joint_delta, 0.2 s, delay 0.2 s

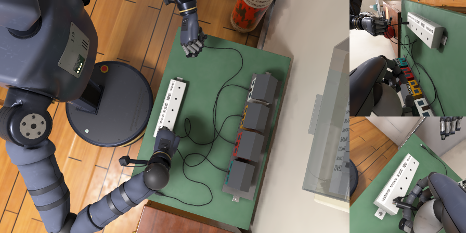R joints 37 56 -42 118 92 -74 -44, 405 -175 104, 0 1 -100, 0 100 1, 1, tips 18 34 106, 19 57 108, 6 44 63, -10 43 56, -22 42 51. L joints 49 75 -68 128 83 -25 -76, 464 174 132, 72 -17 -67, 23 97 0, 12, tips 17 -28 106, 17 -66 108, 6 -43 74, -10 -40 66, -21 -39 59. Torso joints 684. Base. Camera 456 -214 1062, -3 14 -99, 97 23 0

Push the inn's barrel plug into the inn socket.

R520462493595335563556499t500505498i500495498m500500500r500500500l500500500 L500500500500500500500501t500501500i500500500m500500500r500500500l500500500 B500500500
